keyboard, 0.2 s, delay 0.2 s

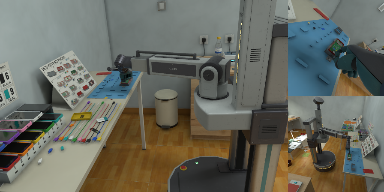R -172 590 1564, 1 100 5, 11 -5 99, 0, tips 33 78 95, 29 102 119, 5 29 74, -8 26 69, -19 29 65. Base. Camera 1405, -3 40 91, 100 7 0

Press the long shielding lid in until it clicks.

> d5 index 0 2 -1
